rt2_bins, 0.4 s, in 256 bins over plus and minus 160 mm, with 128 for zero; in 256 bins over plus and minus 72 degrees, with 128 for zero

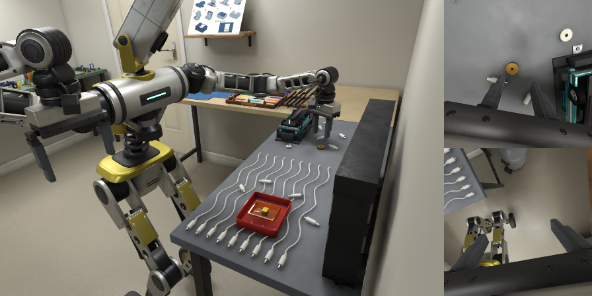R 297 -338 258, 0 0 -100, 0 -100 0, 110. L 474 446 60, -1 0 -100, -95 32 1, 45. Base. Camera 825 -531 510, -59 68 -45, 78 63 -7

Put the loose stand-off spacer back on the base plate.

0 128 128 128 128 128 128 0 135 120 124 128 128 134 150 128 128 128
